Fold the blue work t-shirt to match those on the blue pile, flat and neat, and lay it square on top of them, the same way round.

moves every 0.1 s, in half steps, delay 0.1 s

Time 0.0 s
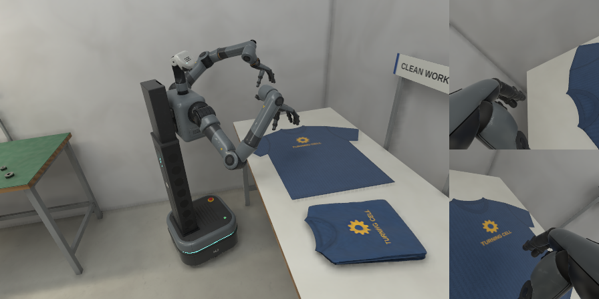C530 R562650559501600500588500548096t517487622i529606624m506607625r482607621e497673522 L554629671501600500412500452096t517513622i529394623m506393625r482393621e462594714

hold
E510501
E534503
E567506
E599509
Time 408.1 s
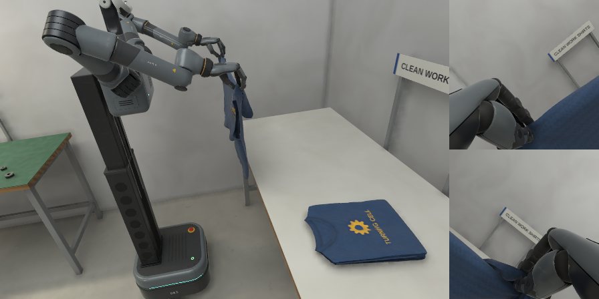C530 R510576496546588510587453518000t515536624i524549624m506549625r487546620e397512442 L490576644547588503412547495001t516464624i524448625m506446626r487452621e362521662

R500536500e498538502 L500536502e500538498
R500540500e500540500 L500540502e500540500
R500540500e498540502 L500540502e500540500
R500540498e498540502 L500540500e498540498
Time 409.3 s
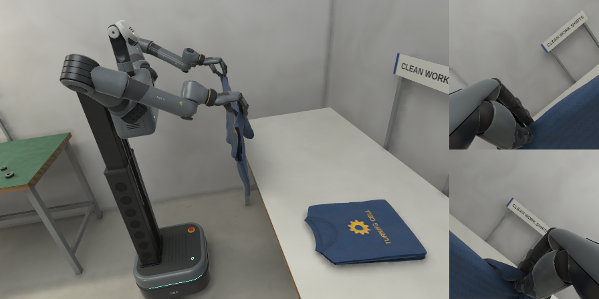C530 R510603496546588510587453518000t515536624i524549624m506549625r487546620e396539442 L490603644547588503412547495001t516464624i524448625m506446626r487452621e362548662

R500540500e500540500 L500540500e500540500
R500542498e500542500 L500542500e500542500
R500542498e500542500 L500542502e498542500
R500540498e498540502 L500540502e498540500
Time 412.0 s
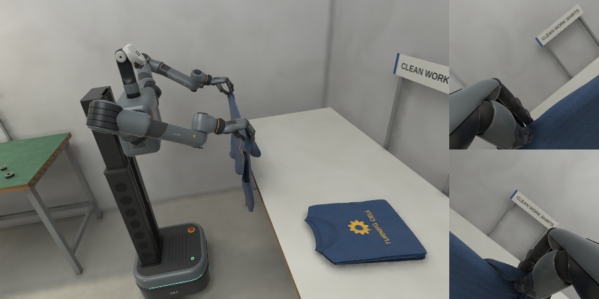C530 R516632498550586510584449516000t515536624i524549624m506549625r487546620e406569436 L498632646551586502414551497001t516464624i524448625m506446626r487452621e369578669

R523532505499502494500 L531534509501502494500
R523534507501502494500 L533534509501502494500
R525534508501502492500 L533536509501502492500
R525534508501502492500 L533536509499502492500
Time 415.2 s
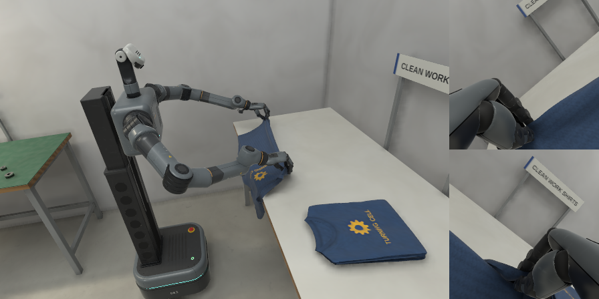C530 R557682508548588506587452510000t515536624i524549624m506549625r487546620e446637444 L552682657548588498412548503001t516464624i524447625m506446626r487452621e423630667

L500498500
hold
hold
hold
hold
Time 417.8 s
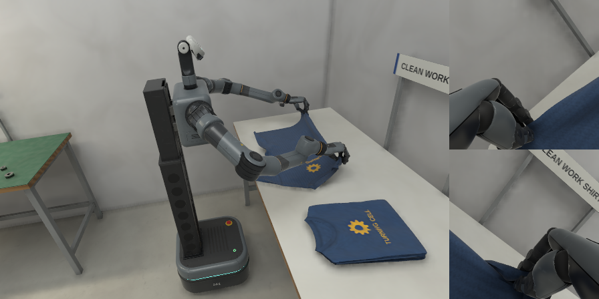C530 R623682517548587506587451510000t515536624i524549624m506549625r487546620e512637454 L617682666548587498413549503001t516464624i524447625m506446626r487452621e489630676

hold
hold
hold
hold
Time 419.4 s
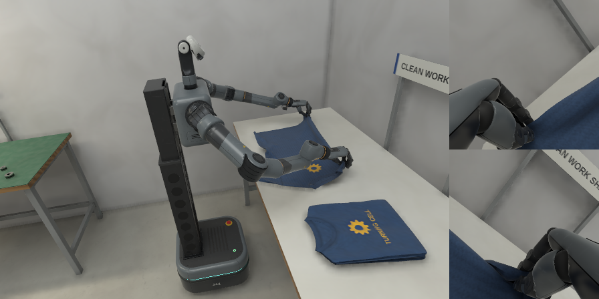C530 R628690518548588506587452510000t515536624i524549624m506549625r487546620e514642458 L622689667548588498412548503001t516464624i524447625m506446626r487452621e492640669

R520528503 L518530503
R520528503 L518526505
R520526503 L518526505
R518524503 L518524503
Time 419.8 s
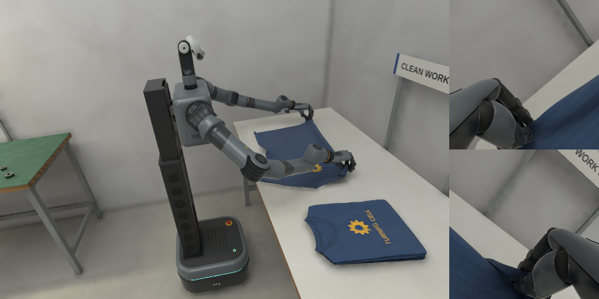C530 R633696519547588506587453510000t515536624i524549624m506549625r487546620e516645463 L626696668547588497412547503001t516464624i524447625m506446626r487452621e497646661

R516522502 L516522502502498500500
R516520500 L514520504
R514518502 L512520504
R510516501 L510516501
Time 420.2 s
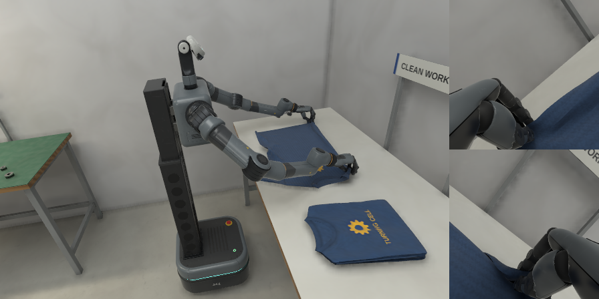C530 R637701519547588506587453510000t515536624i524549624m506549625r487546620e518649469 L629701668547588498412547502001t516464624i524447625m506446626r487452621e503649652

L506510499
hold
R500500500
Re506492499
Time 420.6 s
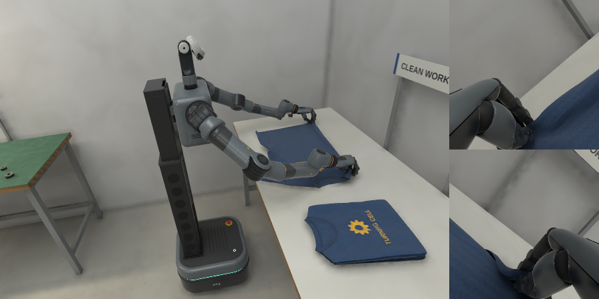C530 R638703519547588506587453510000t515536624i524549624m506549625r487546620e518650471 L631703668547588498412547502001t516464624i524447625m506446626r487452621e507648647

hold
R500500498
R498500500500500502500
hold
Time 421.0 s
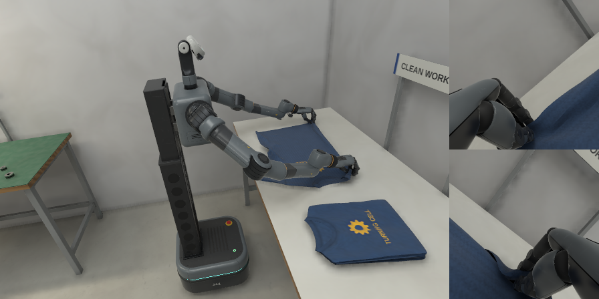C530 R638703519547588506588453510000t515536624i524549624m506549625r487546620e519649471 L631703668547588498412547502001t516464624i524447625m506446626r487452621e507648647

R500500500
hold
Rt503521493i499490496m500494497r500501500 Lt503480493i499512495m500507496r500499500
R500498498t502508496i500502500m500506499r499510502 L500496500t502493497i500500499m500497498r499491501
R500494498t501489499i502521502m500523500r498527503 L500494500t501512500i502480502m500482500r498473502
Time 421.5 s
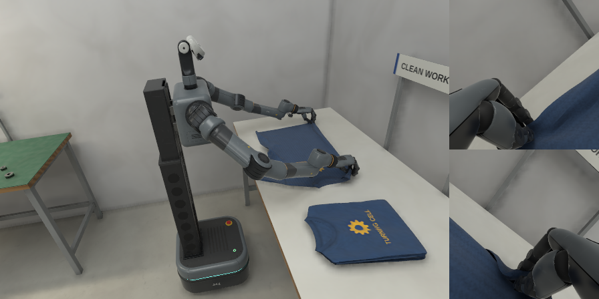C530 R638703519546588506588453510000t515536624i524549624m506549625r487546620e519649471 L631703668547588498412547502001t516464624i524447625m506446626r487452621e507648647

R500494500t501477499i503530500m500533501r497528502 L500494502t501523500i503472500m500479500r498472500
R500494500t501476500i503527499m500523500r498519500 L500494500500502500500t500525500i502478499m500483499
R500494500t500485500i502516498m500512499r499509498 L500494498t500515500i501488498m500487499r499491498
R500494500t500495500r499507499 L500494498t500505500r499494499
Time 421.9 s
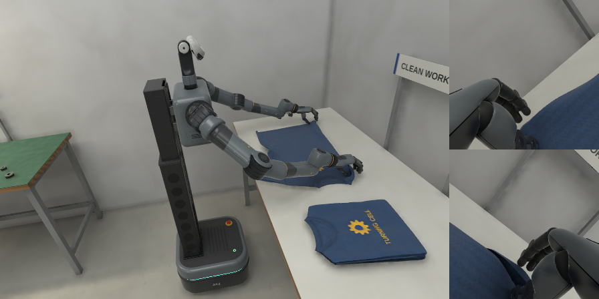C530 R638702519546588506588453510043t517517624i526575625m506578626r485574622e519648470 L631702669547588498412547503042t517483624i526423626m506426625r485424622e506648648

R500494502 L498494500m500496500
R500494502 L498494500r500498500
R500494500 L500494500
R500494500 L500494500
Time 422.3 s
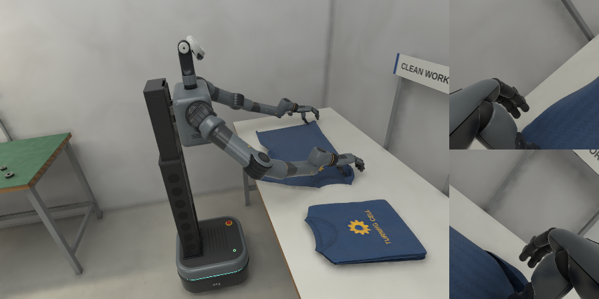C530 R638701519546588506588453510052t517512624i527581624m506581625r484581621e520648470 L630700668547588498412547503052t517488624i527419625m506419625r484419621e505648650

R500494500 L500494500
L500496500
hold
R500498500
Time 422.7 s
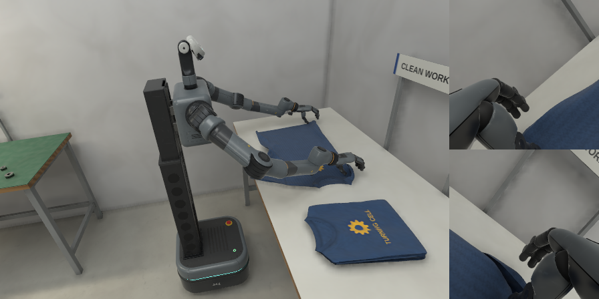C530 R638699519546588506588453510052t517512624i527581624m506581625r484581621e520647469 L631699669547588498412547503052t517488624i527419625m506419625r484419621e505648650

hold
hold
R496490497 L498490500
R492480497 L494480499500498502500
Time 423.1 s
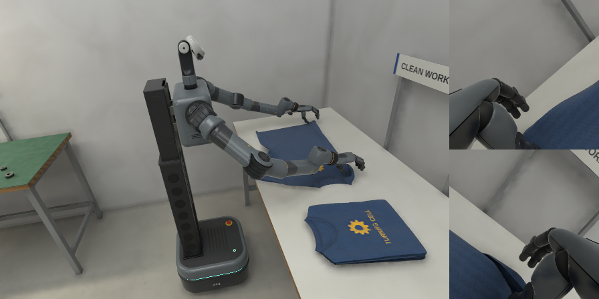C530 R638699519546588506588453510052t517512624i527581624m506581625r484581621e520647469 L631699669547588498412547503052t517488624i527419625m506419625r484419621e505647650

R490474499500498502500 L490476501
R488472498 L486476500500500502500
R488472496499498504500 L484476498499500504500
R486472498 L484474498499498504500
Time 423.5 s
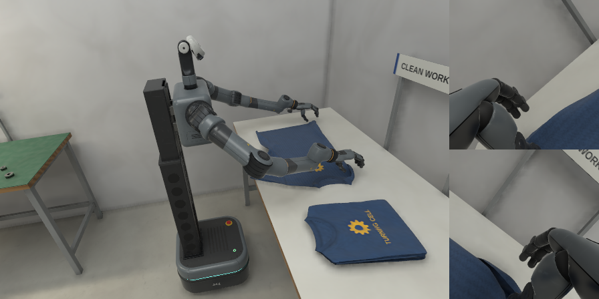C530 R636694519546589506588454511052t517512624i527581624m506581625r484581621e519643465 L629695668546589499411546502052t517488624i527419625m506419625r484419621e501645658

R482472497499498504500 L480474497499498504500
R479474495499498506500 L476474497499498504500
R479474495499500506500 L475474494499498506500
R475478494499500508500 L473476494499498508500
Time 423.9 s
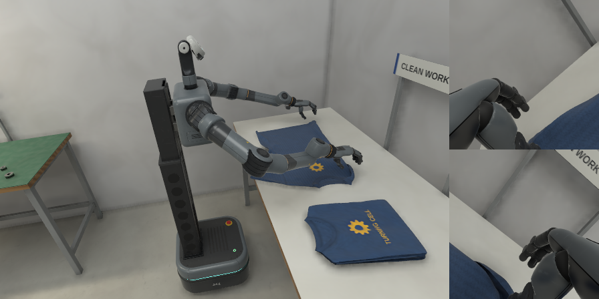C530 R632688518543590506589457513052t517512624i527581624m506581625r484581621e519637460 L625689668543590500410543501052t517488624i527419625m506419625r484419621e497636668

R473480494499498510500 L468476495499498510500
R471480494499498510500 L465478493499498510500
R466480495499498508500 L463480493499498510500
R466482495499498508500 L459480492499498510500
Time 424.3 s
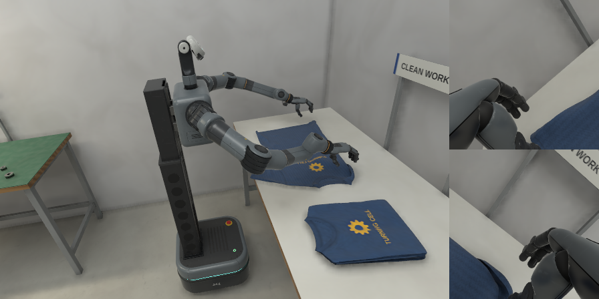C530 R626683517537593506592463514052t517512624i527581624m506581625r484581621e517631455 L618684666538592500408538499052t517488624i527419625m506419625r484419621e495618675

R464484495497498510500e491464480 L456482494501498510500
R465486493499500510500e489464480 L454486497501498510500
R465488493499500508500e488468482 L454490497501496510500
R462492495499498508500e482478481 L454492495501496510500
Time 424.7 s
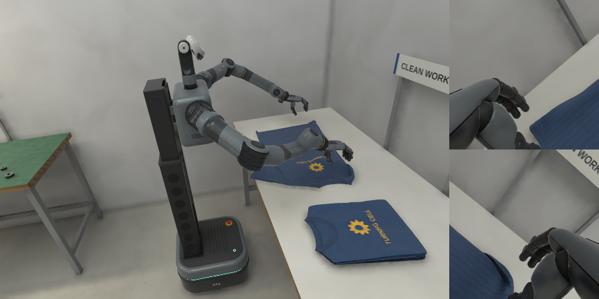C530 R618680516531595505594468515052t517512624i527581624m506581625r484581621e514624450 L608680665532595500405532497052t517488624i527419625m506419625r484419621e495599676

R464492497499498508500e484478484 L458490496501498508500
R466496495499498506500 L458494496499500508500
R470496496499500506500 L462496497499498506500e481474503
R474498496499500506500 L468498497501498506500
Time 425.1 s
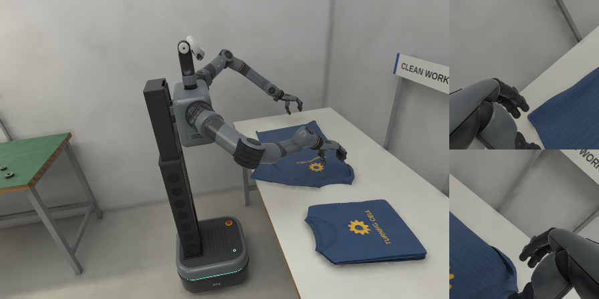C530 R610678515526596505595473516052t517512624i527581624m506581625r484581621e511619447 L599678664527596500404527495052t517488624i527419625m506419625r484419621e493587674

R484498500 L482498497
R494500499
hold
L500502500
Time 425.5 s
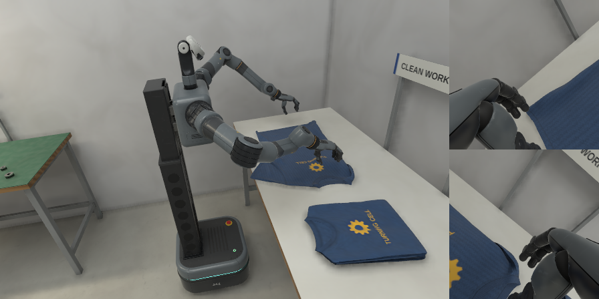C530 R606678515524597505596476516052t517512624i527581624m506581625r484581621e509617445 L594678663524597501403524494052t517488624i527419625m506419625r484419621e491583674

R500500500
hold
hold
L498500498
hold
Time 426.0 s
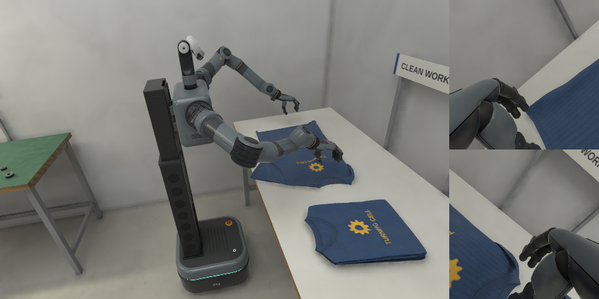C530 R606678514524597505596476516052t517512624i527581624m506581625r484581621e509617445 L594678663524597501403524495052t517488624i527419625m506419625r484419621e491583674

hold
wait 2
L501502494498500500500
L500506486496500499500
L497512477494502499500
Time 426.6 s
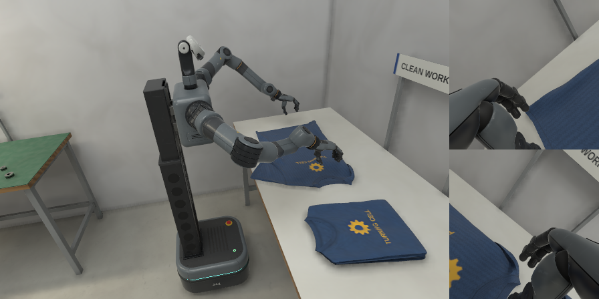C530 R606678514524597505596476516052t517512624i527581624m506581625r484581621e509617445 L594678663524597501403524494052t517488624i527419625m506419625r484419621e491583674

L496514469492502497500e492524513
L495516463490502497500e490532517
L494516459488502496500e490536517
L492516458488500496500e488538516
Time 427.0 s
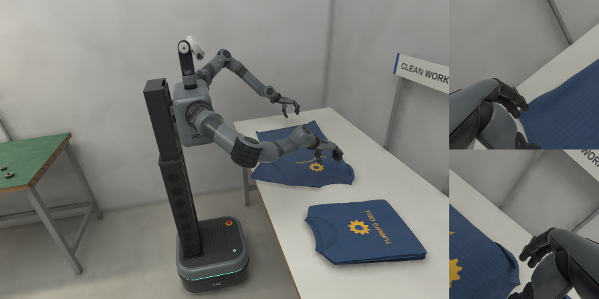C530 R606678514524597505596476516052t517512624i527581624m506581625r484581621e509617445 L593681656525597495403525494052t517488624i527419625m506419625r484419621e490588676

L490516458486498496500e483540518
L489512462487496494500e479544519
L486508470489494494500e473544520
L483508479490492497500e469544520
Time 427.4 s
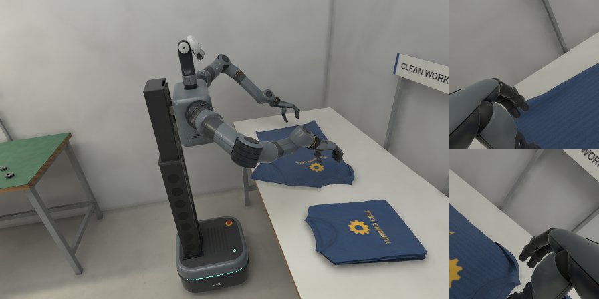C530 R606678514524597505596476516052t517512624i527581624m506581625r484581621e509617445 L592685647528595486404527491052t517488624i527419625m506419625r484419621e487596679

L479506489492490499500e465544519
L476504497494490499500e461540519
L473502504498490502500e457538518
L468502512499490504500e455534516
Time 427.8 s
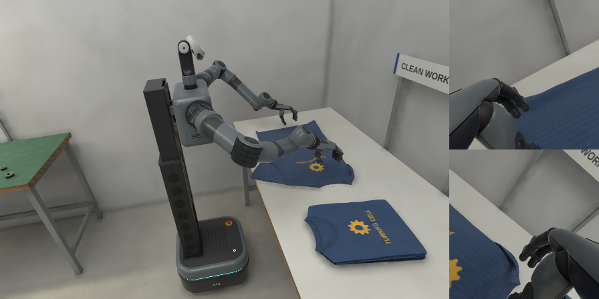C530 R606678514524597505596476516052t517512624i527581624m506581625r484581621e509617445 L587686644531594483406528482052t517488624i527419625m506419625r484419621e480605684

Re500500500 L463502519501490506500e452526513
Re500496500 L458500522505492509500e452520511
L454500524506494511500e452516509
Re500500500 L452502523508496513500e454510508
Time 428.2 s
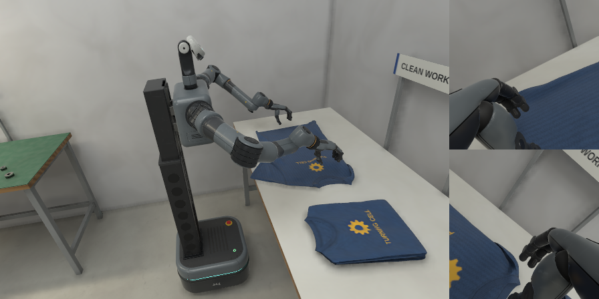C530 R606678514524597505596476516052t517512624i527581624m506581625r484581621e509617445 L579687648527595486406523476052t517488624i527419625m506419625r484419621e469611687

L451502519508498515500e459508506
L451500519508500515500e459502502
L451502515508502515500e461496502
L454500511508504513500e467494501
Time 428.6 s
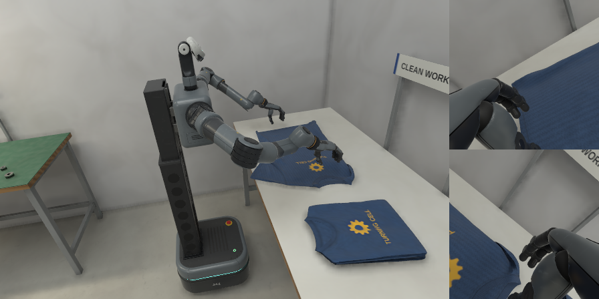C530 R606678514524597505596476516052t517512624i527581624m506581625r484581621e509617445 L567687653516598492404514475052t517488624i527419625m506419625r484419621e459613688

L457502506508506515500e475496502
L463498505508506513500e480492501
L467500503506506511500e482492501
L473500502505504509500e486494502
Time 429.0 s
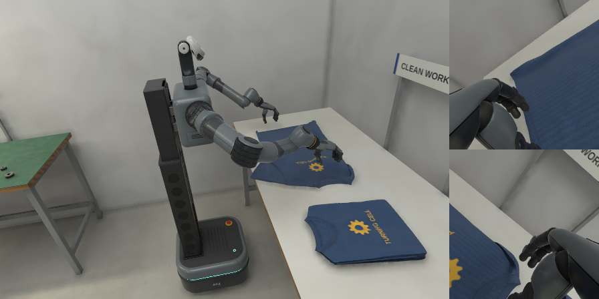C530 R606678514524597505596476516052t517512624i527581624m506581625r484581621e509617445 L558687655506600497402505480052t517488624i527419625m506419625r484419621e453611688

L480500499503504507500e490496501
L490500501501502504500e494500501
L496500501
hold
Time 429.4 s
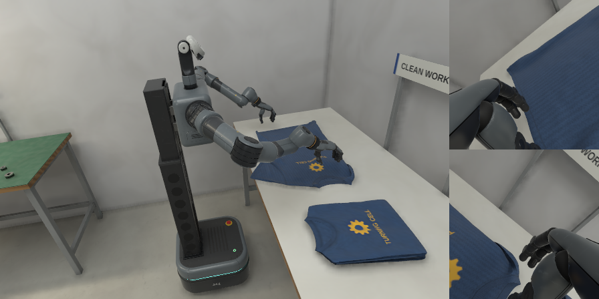C530 R606678514524597505596476516052t517512624i527581624m506581625r484581621e509617445 L553687655501600500402501482052t517488624i527419625m506419625r484419621e450610688

hold
R498500500
R492500501500500502500 L500504500
R484502500499500504500 L500506500
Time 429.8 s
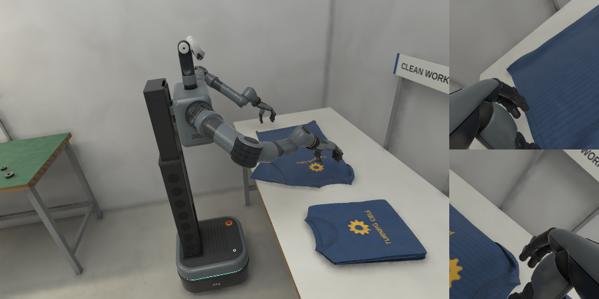C530 R606678515524597505596476516052t517512624i527581624m506581625r484581621e509617445 L553687655500600500402500482052t517488624i527419625m506419625r484419621e450610688

R478504501499500506500 L498508500
R471506502499500508500 L498510500
R467508501499500508500 L500512500
R467512501499500508500 L500514500
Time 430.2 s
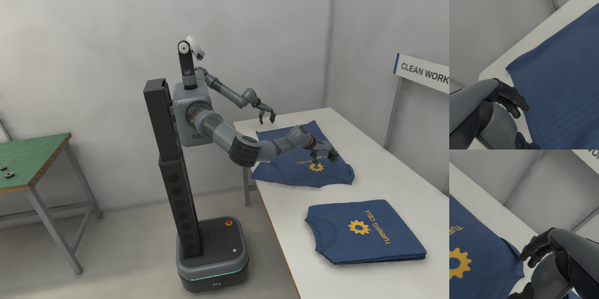C530 R600679515519598504597480517052t517512624i527581624m506581625r484581621e508615444 L553689655500600500402500482052t517488624i527419625m506419625r484419621e450612688

R465516501497500508500 L500514500
R463520503497498508500 L500514500
R463522503499498510500 L500514500
R463524503499500510500 L500514500
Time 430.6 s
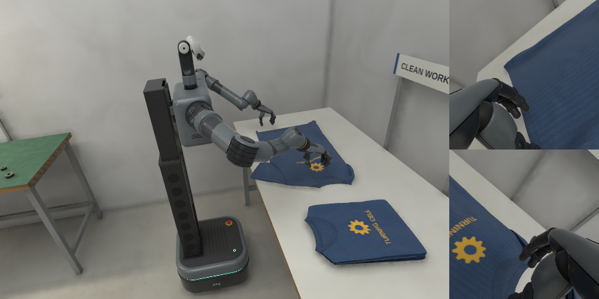C530 R592684515513599502598487518052t517512624i527581624m506581625r484581621e506615443 L553693655500600500402500482052t517488624i527419625m506419625r484419621e451614688

R461528502499500510500 L500514500
R461530502499500510500 L500514500
R463530503499500510500 L500514500
R467530501499500508500 L500512500
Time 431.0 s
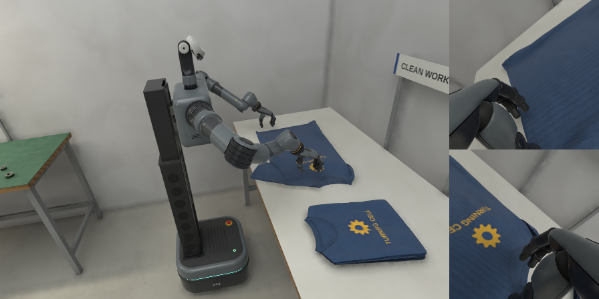C530 R584690516506600501598494518052t517512624i527581624m506581625r484581621e504615442 L553696655500600500402500482052t517488624i527419625m506419625r484419621e451617688

R469530504499500508500 L500510500
R471528504499500506500 L500510500
R482526501499500504500 L500510500
R492522501 L500508500
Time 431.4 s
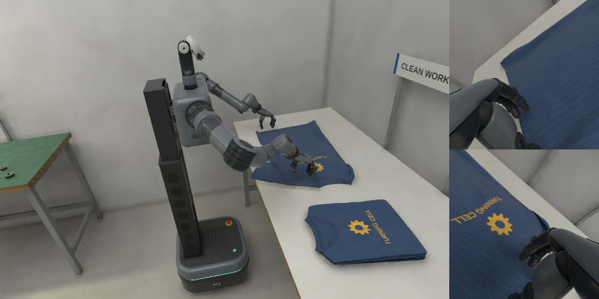C530 R577696516501600501598499518052t517512624i527581624m506581625r484581621e503617442 L553698655500600500402500482052t517488624i527419625m506419625r484419621e451620688

R498514500
hold
hold
R498498500
L498500500
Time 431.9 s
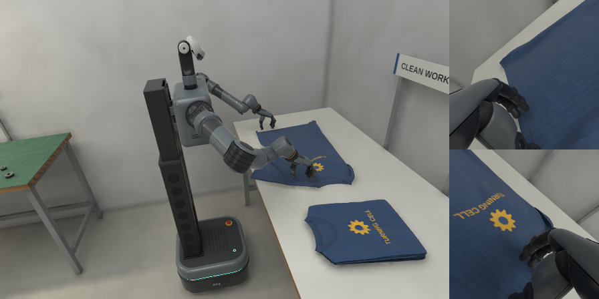C530 R577699516500600501598500517052t517512624i527581624m506581625r484581621e503619442 L553699655500600500402500482052t517488624i527419625m506419625r484419621e451621688

R500506498 L498506500
R502512498 L500512498
R503516496 L500516498
R503518494 L500518498
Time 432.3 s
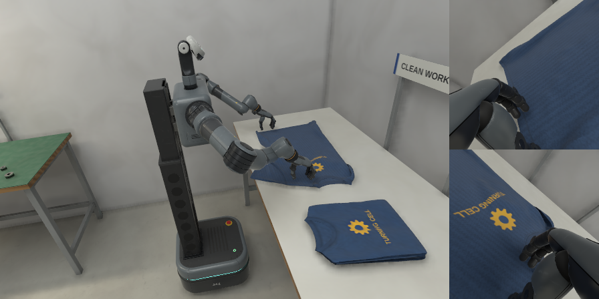C530 R577700516500600501598500517052t517512624i527581624m506581625r484581621e503620442 L553700655500600500402500482052t517488624i527419625m506419625r484419621e451622687

R501520494 L500520500
R501520496e504504503 L500520500
R503516496 L500516498
R503512496 L500512498
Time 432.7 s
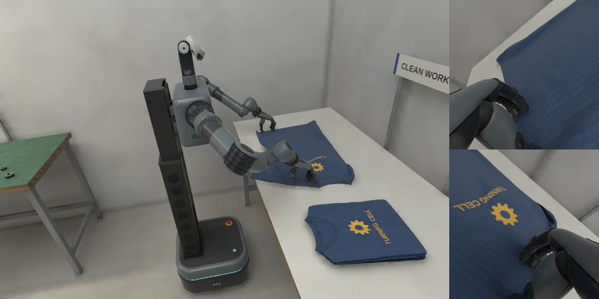C530 R577704515500600500598500517052t517512624i527581624m506581625r484581621e503622443 L553705655500600500402500482052t517488624i527419625m506419625r484419621e451625687

R500508498 L500508500
hold
hold
hold
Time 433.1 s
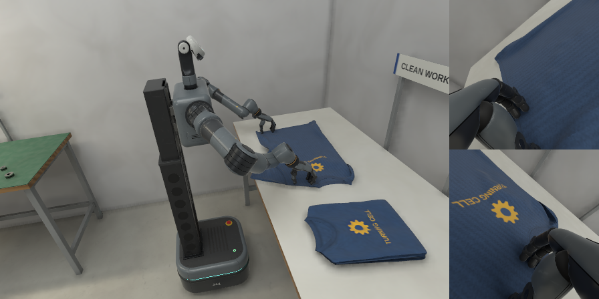C530 R577706515500600501598500517052t517512624i527581624m506581625r484581621e504622443 L553706655500600500402500482052t517488624i527419625m506419625r484419621e451627686

R500502500 L500502498
R500504500 L500504500
R500504500
hold
hold
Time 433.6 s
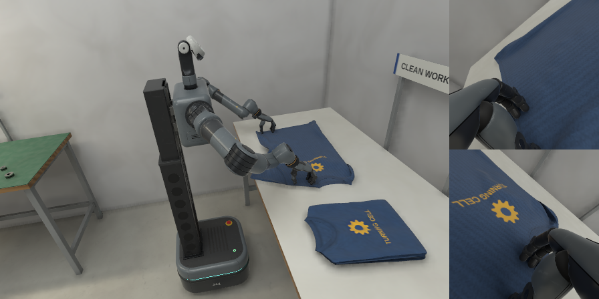C530 R577706515501600501598499517052t517512624i527581624m506581625r484581621e504623443 L553707655500600500402500482052t517488624i527419625m506419625r484419621e451627686

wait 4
L500502500
L500504500
hold
hold
hold
R502502500500500500500t500507500i500495500m500495500r500495500 L502504500t500495500i500505500m500505500r500505500
R502502500500500498500 L504504501503500496500
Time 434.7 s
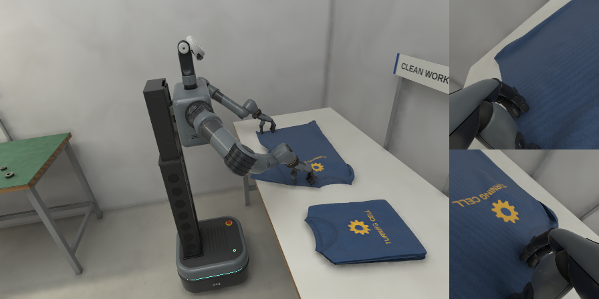C530 R577706515501600500598499517052t517513624i527581624m506581625r484581621e504623443 L553707655501600500402501482052t517488624i527419625m506419625r484419621e451628686

R504502501i500495500m500495500r500495500 L504504501i500505500m500505500r500505500
R506502501500500498500t500504500i500496500m500495500r501494500 L504504503t500495500i500505500m500505500r500505500
Rt500504500i500496500m500495500r500494500 L506504503i499505500m500505500r500505500
R506504501i500496500m500495500r501494500 L506504501t500495500i499506500m500505500r500505500
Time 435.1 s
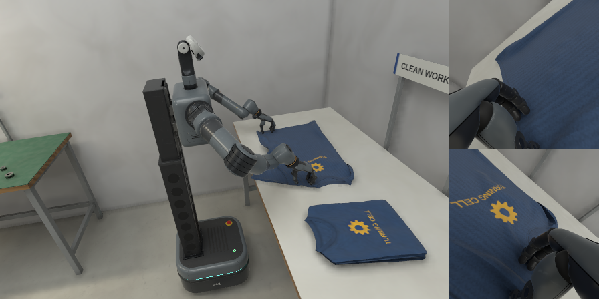C530 R578706515502600501598498517040t516518624i526575624m506575625r485574621e504623443 L554707655502600501402502482042t517484624i526426625m506426625r485426621e451628686

R506504501t500504500i500496500m500495500r501494500 L506506501t500495500i499506500m500505500r500505500
R506504501t501505500i500496500m500495500r501494500 L506506501t500494500i499506500m500505500r500505500
R506504501i500496500m500495500r501494500 L506506501t500494500i499506500m500505500r500505500
R506504501t500505500i500496500m500495500r501494500 L506506503t501493500i499506500m500505500r500505500
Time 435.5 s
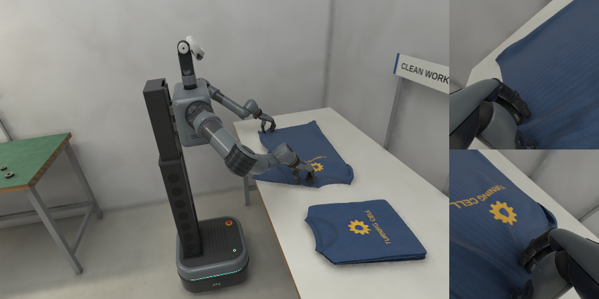C530 R579706515502600501598498518031t516522624i526570624m506569625r486566621e504624444 L555707655502600501402502482031t516480624i525433625m506432625r486432621e452629686

R506504501t500505500i500496500m500495500r501494499 L504506503t501493500i499507500m500505500r500505500
R506504501t500506500i500496500m500495500r501494499 L504506501t501493499i499507499m500505500r500505500
R506504501t500506500i500496501m500495500r501494500 L506506501t500493499i499507499m500505500r500505500
R506504501t500506500i500496501m500495500 L506506501t500493500i499506500m500505500r500505500
